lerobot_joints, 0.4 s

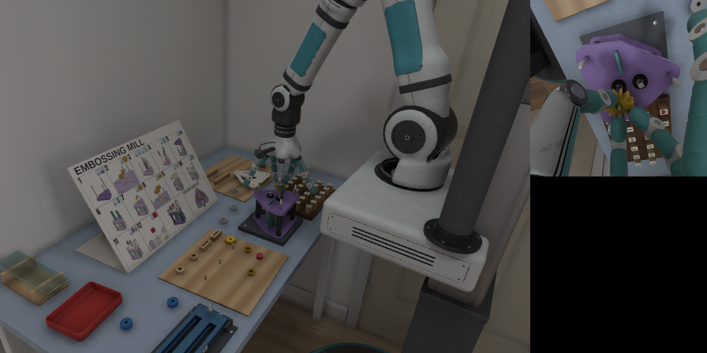R joints 9 15 137 0 27 55, 407 -51 165, 0 0 -100, 43 -90 0, 21, tips 0 -17 144, 95 -31 142, 11 16 144, -11 16 145, -96 -31 143. Torso joints 721. Base. Camera -65 792 686, 47 -75 -46, -83 -55 5
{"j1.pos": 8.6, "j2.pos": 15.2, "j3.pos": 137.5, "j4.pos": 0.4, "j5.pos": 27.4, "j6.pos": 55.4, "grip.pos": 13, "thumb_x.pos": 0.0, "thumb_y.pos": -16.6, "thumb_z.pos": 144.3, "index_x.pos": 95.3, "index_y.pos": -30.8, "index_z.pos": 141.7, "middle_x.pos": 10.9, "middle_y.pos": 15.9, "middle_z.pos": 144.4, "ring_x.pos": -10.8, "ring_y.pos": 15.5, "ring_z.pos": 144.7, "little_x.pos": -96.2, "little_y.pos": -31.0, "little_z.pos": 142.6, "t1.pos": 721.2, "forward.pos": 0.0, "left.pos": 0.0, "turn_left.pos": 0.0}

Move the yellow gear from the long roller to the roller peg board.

{"j1.pos": 2.0, "j2.pos": 10.4, "j3.pos": 138.2, "j4.pos": 0.2, "j5.pos": 31.5, "j6.pos": 60.9, "grip.pos": 3, "thumb_x.pos": 0.0, "thumb_y.pos": -10.1, "thumb_z.pos": 141.1, "index_x.pos": 89.9, "index_y.pos": -28.9, "index_z.pos": 144.7, "middle_x.pos": 9.0, "middle_y.pos": 12.3, "middle_z.pos": 142.5, "ring_x.pos": -9.0, "ring_y.pos": 10.7, "ring_z.pos": 142.1, "little_x.pos": -99.6, "little_y.pos": -32.2, "little_z.pos": 140.2, "t1.pos": 721.2, "forward.pos": 0.0, "left.pos": -0.1, "turn_left.pos": 0.0}
